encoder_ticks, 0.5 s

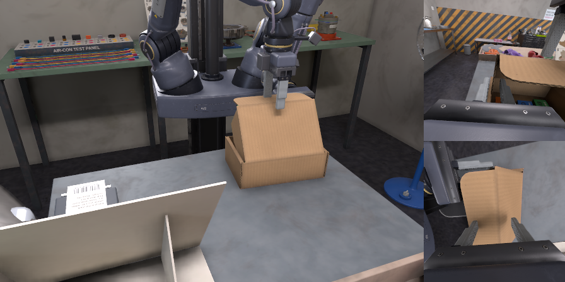R joints -31 47 3 74 -19 71 -49, 491 39 195, -1 0 -100, 100 1 -1, 71. L joints -15 54 -6 139 16 -91 -12, 484 144 128, 98 4 -19, 4 -100 1, 22. Torso joints 528. Base. Camera 1225 -286 495, -86 19 -47, 22 97 -1
1690,2583,2079,2894,1828,2860,1494,71,1875,2660,1975,3625,2230,1018,1916,22,528,0,0,2048

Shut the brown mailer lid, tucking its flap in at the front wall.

1691,2582,2077,2897,1826,2854,1496,70,1932,2406,2055,3687,2401,1356,1964,50,528,0,0,2048
